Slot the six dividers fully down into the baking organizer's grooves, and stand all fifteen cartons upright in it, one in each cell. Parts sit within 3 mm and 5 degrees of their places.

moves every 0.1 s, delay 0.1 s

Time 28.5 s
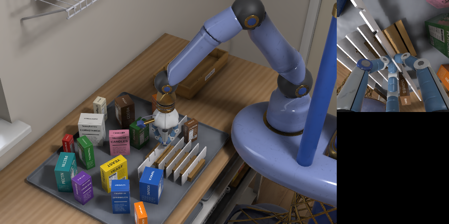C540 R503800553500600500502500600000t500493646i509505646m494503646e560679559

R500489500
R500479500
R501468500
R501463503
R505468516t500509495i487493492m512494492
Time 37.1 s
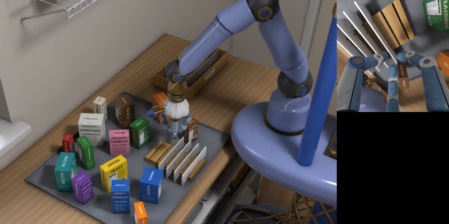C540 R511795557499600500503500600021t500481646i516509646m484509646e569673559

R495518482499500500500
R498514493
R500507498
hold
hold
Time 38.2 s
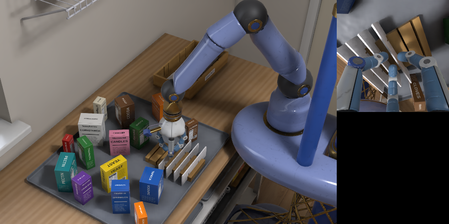C540 R508804547499600499503501600021t500482646i516509646m484509646e561679554

R500506500t500505500i496498500m504497500
Rt500505500i496498500m504497500
Rt500505500m504497500
Rt500505500i496498500m505498500
Rt500505500i496498500m505498500
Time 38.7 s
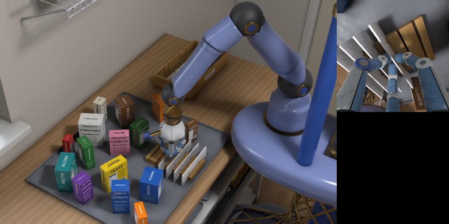C540 R509808547500600499503501600007t500490647i511506646m490505647e559681554

Rt500499500i501500500m505497500
Rt500503498i496497497m504498497
Rt500508495i489494493m509495493
Rt500513493i484491490m515492489
R500499500t500513493i484491490m515491489
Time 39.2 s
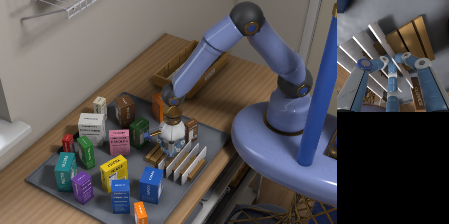C540 R509808547500600499503501600002t500492646i510506646m494503646e559681554

R500493500
R500486500m515492490
R500482500
R500482500
R500488500
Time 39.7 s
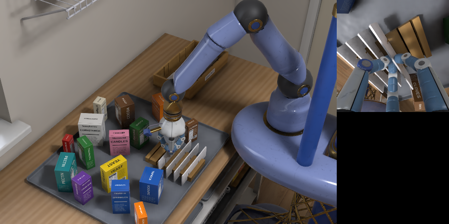C540 R508803547499600499503501600000t500494646i509506646m494503646e562678554

hold
hold
hold
R501490500
R501478501
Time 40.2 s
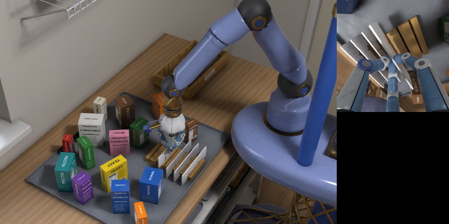C540 R508800547499600499503501600000t500494646i509506646m494503646e564677555

R501466505500499500500
R502461509500497500500
R505471519500494500500
R507485529500491500500
R509495539500488499500
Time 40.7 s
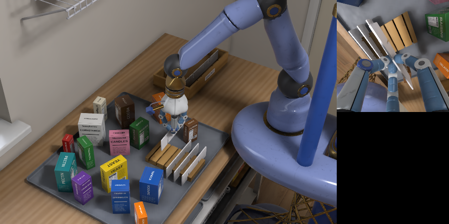C540 R510784553499600499496501600000t500494646i509506646m494503646e574671560

R512500547500486499500
R513502552500485500500
R512502553501485500500
R512503552501484500500
R512503552500484500500
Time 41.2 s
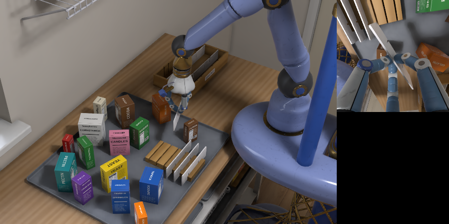C540 R516784580499600499469501595000t500494646i509506646m494503646e578668569

R513502552500484500500
R513502552501484500500
R512502552501484500500
R512502553501484500500
R513503553501485500500
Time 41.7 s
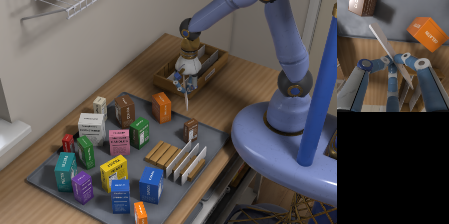C540 R523785609499600498442502581000t500494646i509506646m494503646e578669579

R512502552501485500500
R512502552501484500500
R513502552501484500500
R513502552501484500500
R512502552501484500500e492511525
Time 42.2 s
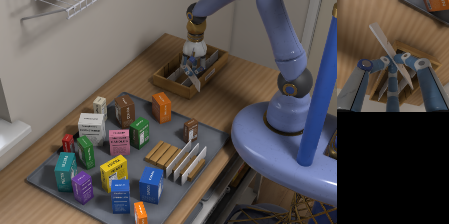C540 R530787635500600498422501563000t500494646i509506646m494503646e575672591

R512503552501484500500e493513526
R512503553501484500500
R513502553501484500500
R513502552501484501500
R512504552501485501500
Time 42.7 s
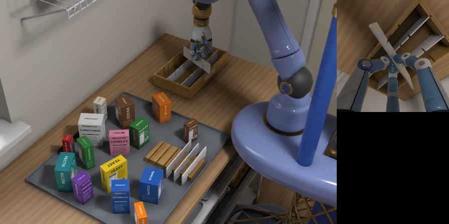C540 R537788667500600497406501534000t500494646i509506646m494503646e572680607

R512505552501485500500
R511507549501485500500
R510508543501487500500
R506511530501491501500
R503511517501495501500
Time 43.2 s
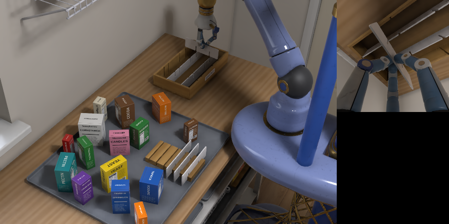C540 R543792693501600497400501508000t500494646i509506646m494503646e573693626

R501507507501497500500
R500502502
hold
hold
hold
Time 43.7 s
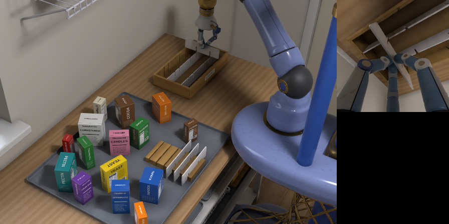C540 R544795696500600498400500504000t500494646i509506646m494503646e574697629

R499501500500501500500
R499502500500501499500
R499502500
R500503499
R500505500
R500507500
